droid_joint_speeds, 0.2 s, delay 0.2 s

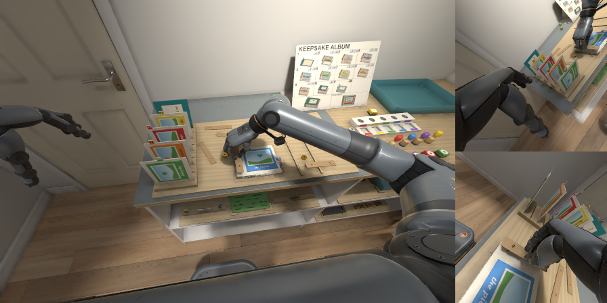R joints 36 58 -42 118 88 -64 -34, 489 -96 75, 1 1 -100, 5 100 1, 6, tips 15 35 124, 24 55 125, 6 60 124, -13 42 57. L joints 67 146 -64 136 -48 46 164, 372 294 307, 0 1 -100, -94 34 0, 96, tips 17 13 122, 29 -106 123, 6 -107 125, -18 -107 121. Torso joints 675. Base. Head -8 52. Camera 125 -10 573, 61 -9 -79, -14 -99 0

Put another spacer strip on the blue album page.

[0.00, -0.01, -0.01, -0.02, 0.00, 0.00, -0.01, 1.00, 0.000, 0.000, 0.000, 0.000, 0.000, 0.000, 0.000, 0.000, 0.000, 0.000, 0.000, 0.000, 0.00, 0.00, 0.00, 0.00, 0.00, 0.00, 0.00, 0.00, 0.000, 0.000, 0.000, 0.000, 0.000, 0.000, 0.000, 0.000, 0.000, 0.000, 0.000, 0.000, 0.000, 0.000, 0.000, 0.00, 0.00, 0.00]
